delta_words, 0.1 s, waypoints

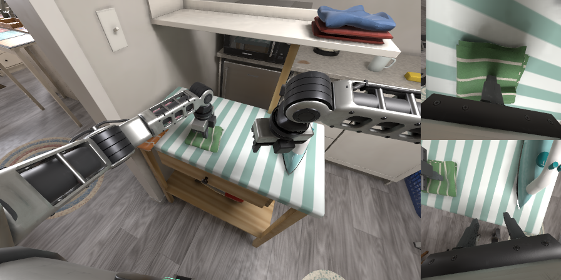R 156 338 270, 4 95 30, 100 -5 3, 54. L -21 480 450, 4 99 10, 34 -10 93, 0. Base. Head 9 49. Camera 1355, 0 75 66, 100 0 0

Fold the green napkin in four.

R right 0 L left 6 down 4 near 11 tipaway 0 open 1 B500500500 E500499
